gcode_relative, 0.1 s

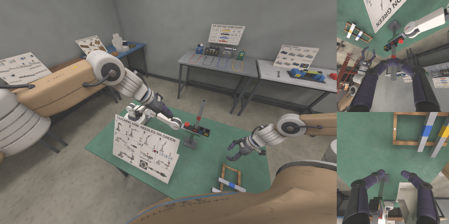R 221 -444 163, 21 21 -96, -69 73 1, 37, tips 0 -27 146, 0 27 147. L 408 -167 396, 1 -60 -80, 100 4 -3, 0, tips 0 8 146, 0 -1 145. Base. Camera 90 -34 764, 65 -25 -72, -36 -93 0

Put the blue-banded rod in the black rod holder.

T1 G91 G1 X-12.7 Y4.3 Z-11.7 A-4.1 B4.2 C-0.1 S36.7
